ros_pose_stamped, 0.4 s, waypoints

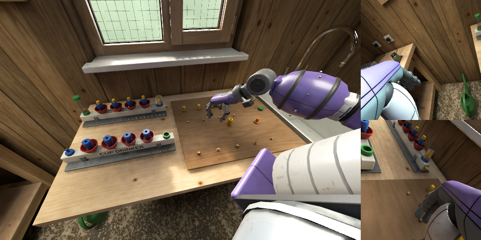R 339 -460 88, 0 1 -100, 99 14 0, 37, tips 15 21 124, 24 72 125, 6 72 125, -10 40 66. L 400 361 341, 0 0 -100, -100 0 0, 96, tips 15 12 123, 21 -106 124, 4 -106 125, -13 -107 122. Base. Head -44 44. Camera 147 -57 474, 52 -50 -70, -69 -72 0
right_pose: {position: {x: 0.3393, y: -0.4599, z: 0.0882}, orientation: {x: -0.654, y: -0.756, z: -0.001, w: 0.003}}
right_gripper: {position: 0.0366}
right_thumb: {thumb_x: 0.0146, thumb_y: 0.0207, thumb_z: 0.1241}
right_index: {index_x: 0.0243, index_y: 0.0725, index_z: 0.1249}
right_middle: {middle_x: 0.0065, middle_y: 0.0722, middle_z: 0.1250}
right_ring: {ring_x: -0.0099, ring_y: 0.0402, ring_z: 0.0657}
left_pose: {position: {x: 0.3996, y: 0.3609, z: 0.3408}, orientation: {x: 0.707, y: -0.707, z: 0.000, w: 0.001}}
left_gripper: {position: 0.0960}
left_thumb: {thumb_x: 0.0151, thumb_y: 0.0120, thumb_z: 0.1231}
left_index: {index_x: 0.0211, index_y: -0.1057, index_z: 0.1242}
left_middle: {middle_x: 0.0040, middle_y: -0.1062, middle_z: 0.1253}
left_ring: {ring_x: -0.0125, ring_y: -0.1069, ring_z: 0.1215}
base: {forward: 0.0000, left: 0.0000, turn_left: 0.000}
head: {pan: -0.765, tilt: 0.769}

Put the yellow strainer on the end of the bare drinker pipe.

right_pose: {position: {x: 0.2978, y: -0.5408, z: 0.0637}, orientation: {x: -0.660, y: -0.751, z: 0.000, w: 0.004}}
right_gripper: {position: 0.0365}
right_thumb: {thumb_x: 0.0147, thumb_y: 0.0202, thumb_z: 0.1241}
right_index: {index_x: 0.0244, index_y: 0.0732, index_z: 0.1249}
right_middle: {middle_x: 0.0065, middle_y: 0.0721, middle_z: 0.1250}
right_ring: {ring_x: -0.0100, ring_y: 0.0406, ring_z: 0.0660}
left_pose: {position: {x: 0.3997, y: 0.3608, z: 0.3409}, orientation: {x: 0.707, y: -0.707, z: 0.000, w: 0.001}}
base: {forward: 0.0001, left: 0.0001, turn_left: 0.000}
